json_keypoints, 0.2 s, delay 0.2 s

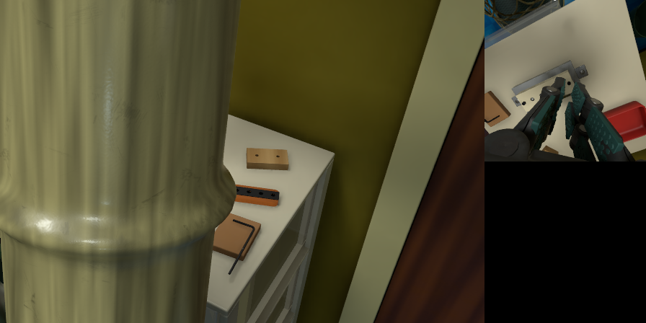R 501 77 978, 0 1 -100, 67 75 1, 13. Camera 15 -325 1446, 71 33 -63, 47 -88 7
{"arm": {"points": [500.9, 76.4, 1098.1, 489.9, 65.2, 978.1, 511.7, 89.6, 978.2]}}

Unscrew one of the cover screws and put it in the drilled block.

{"arm": {"points": [501.0, 73.8, 1077.8, 484.2, 73.8, 957.9, 516.8, 75.9, 957.7]}}
